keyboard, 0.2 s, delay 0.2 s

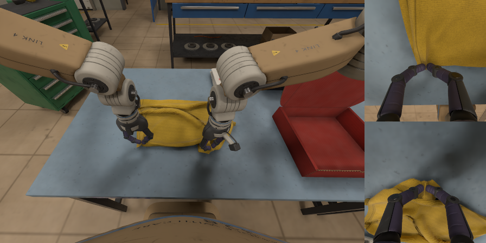R 104 455 237, 0 100 0, -90 0 -43, 1, tips 0 -10 145, 0 8 145. L -154 454 258, -1 100 0, 100 1 0, 0, tips 0 10 145, 0 -7 144. Base. Head 0 52. Camera 484, 0 79 61, 100 0 0

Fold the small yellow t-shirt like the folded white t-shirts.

R> d2 r5 s5 q2 x1 L> a2 r2 s2 x1
